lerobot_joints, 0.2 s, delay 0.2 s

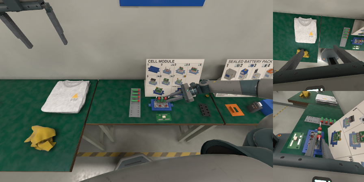R joints 60 71 -103 92 -23 38 -113, 505 -339 865, 19 79 -58, 97 -22 1, 24. L joints 120 38 -102 86 112 -98 47, 637 258 1300, 0 0 -100, 0 -100 0, 128. Torso joints 816. Base. Camera 129 -18 1533, 59 -13 -79, -22 -98 0
{"right_j1.pos": 60.3, "right_j2.pos": 70.8, "right_j3.pos": -102.9, "right_j4.pos": 92.3, "right_j5.pos": -23.1, "right_j6.pos": 38.4, "right_j7.pos": -112.8, "right_grip.pos": 19, "left_j1.pos": 119.6, "left_j2.pos": 38.3, "left_j3.pos": -102.1, "left_j4.pos": 86.0, "left_j5.pos": 112.4, "left_j6.pos": -98.2, "left_j7.pos": 46.9, "left_grip.pos": 100, "t1.pos": 815.6, "forward.pos": 0.0, "left.pos": 0.0, "turn_left.pos": 0.0}

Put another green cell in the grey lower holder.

{"right_j1.pos": 73.9, "right_j2.pos": 76.3, "right_j3.pos": -108.1, "right_j4.pos": 99.7, "right_j5.pos": -31.3, "right_j6.pos": 41.8, "right_j7.pos": -76.9, "right_grip.pos": 19, "left_j1.pos": 119.5, "left_j2.pos": 38.3, "left_j3.pos": -102.2, "left_j4.pos": 85.9, "left_j5.pos": 112.4, "left_j6.pos": -98.2, "left_j7.pos": 46.8, "left_grip.pos": 100, "t1.pos": 815.7, "forward.pos": 0.0, "left.pos": 0.1, "turn_left.pos": 0.0}
